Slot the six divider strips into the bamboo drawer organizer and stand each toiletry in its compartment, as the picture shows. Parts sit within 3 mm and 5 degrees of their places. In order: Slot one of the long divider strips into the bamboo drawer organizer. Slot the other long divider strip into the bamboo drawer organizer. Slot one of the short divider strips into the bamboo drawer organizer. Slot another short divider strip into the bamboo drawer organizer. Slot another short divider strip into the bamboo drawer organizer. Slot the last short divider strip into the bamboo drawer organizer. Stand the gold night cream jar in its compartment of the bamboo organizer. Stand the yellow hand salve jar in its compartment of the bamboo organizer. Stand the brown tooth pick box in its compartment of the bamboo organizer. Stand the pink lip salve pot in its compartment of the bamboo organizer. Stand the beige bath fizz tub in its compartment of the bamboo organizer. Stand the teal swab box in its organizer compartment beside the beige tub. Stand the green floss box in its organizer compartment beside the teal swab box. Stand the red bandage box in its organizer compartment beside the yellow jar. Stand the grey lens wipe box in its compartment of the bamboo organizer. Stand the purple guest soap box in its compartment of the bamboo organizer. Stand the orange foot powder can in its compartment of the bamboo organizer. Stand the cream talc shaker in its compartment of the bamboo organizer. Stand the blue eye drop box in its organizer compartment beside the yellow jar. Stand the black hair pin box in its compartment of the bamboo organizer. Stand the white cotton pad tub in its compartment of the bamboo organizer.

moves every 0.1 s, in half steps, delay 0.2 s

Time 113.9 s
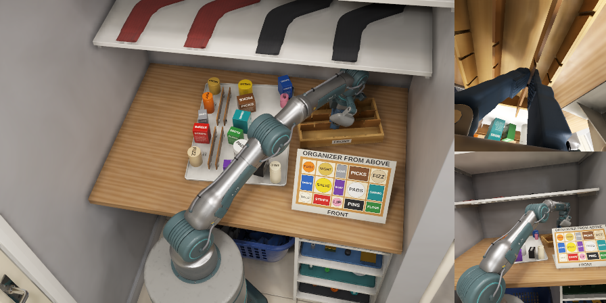C553 R567872548482598498503498400003e505807489

R496510498500500498500
R496508498
R496508498
R496510498
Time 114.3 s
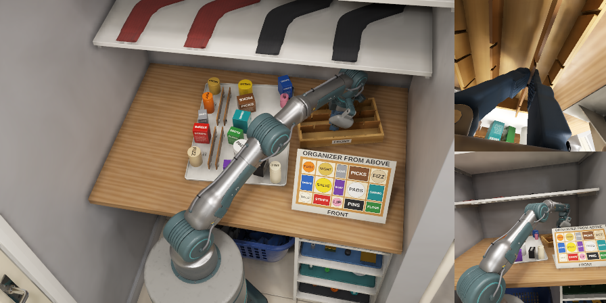C553 R567874548483599498503498400003e505806489

R498510498
R498508498
R498508498
R496508500
